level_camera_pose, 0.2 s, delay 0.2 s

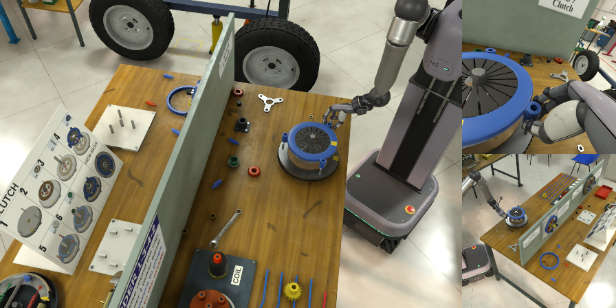R 345 1133 1039, -37 85 -37, -71 0 70, 12, tips 13 27 104, 21 52 105, 3 51 105, -8 36 47. Base. Camera 1244, 0 78 63, 100 0 0
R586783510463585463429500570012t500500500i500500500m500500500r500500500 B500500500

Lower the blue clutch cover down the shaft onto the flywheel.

R586783509463585463429500571000t503532483i496483493m501482490r500499501
